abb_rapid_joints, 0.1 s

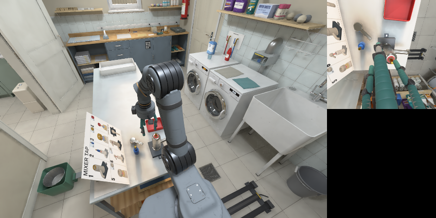R joints -2 -8 14 121 -13 50 -48, 512 56 1068, 2 1 -100, 69 -73 1, 74. Torso joints 858. Base. Camera 17 139 1697, 68 -26 -69, -35 -94 0
MoveAbsJ [-1.7,-7.9,14.4,121.2,-12.6,50.4,-47.6], vmax, fine, tool0;
g_MoveTo 73.9;
Set_torso [858.1];
Set_base [0.0,0.0,0.0];

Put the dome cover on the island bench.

MoveAbsJ [-1.5,-2.6,10.7,127.4,-12.4,48.2,-43.4], vmax, fine, tool0;
Set_base [0.0,0.1,0.0];
